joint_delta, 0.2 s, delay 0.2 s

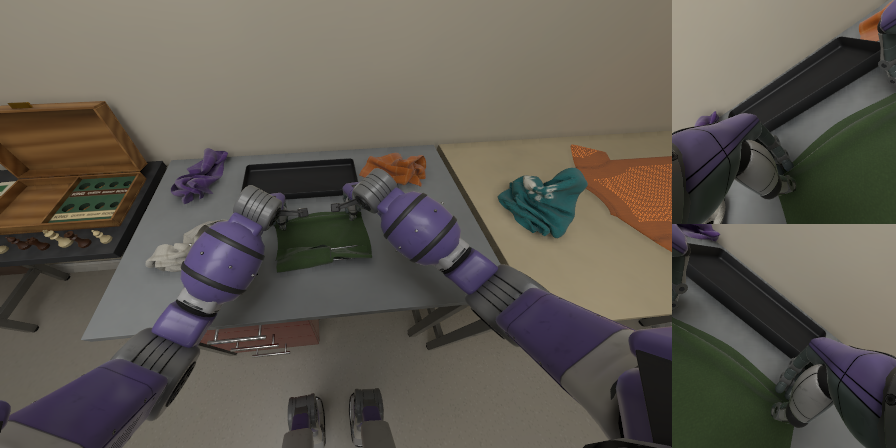R joints 51 21 -42 92 14 -70 36, 548 -85 815, -1 0 -100, 99 11 -1, 12, tips 15 31 125, 21 59 125, 4 58 125, -13 56 122. L joints 41 15 -30 98 1 -77 37, 528 113 815, 0 0 -100, -99 -10 0, 7, tips 14 -34 125, 21 -57 125, 4 -55 125, -13 -52 121. Torso joints 464. Base. Head -5 55. Camera 141 -6 1341, 57 -5 -82, -9 -100 0

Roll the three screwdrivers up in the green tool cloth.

R500499499494499503499488t500508499i500494500m500493500r500492500 L500500500495499504500493t500491499i500508499m500508500r500504500
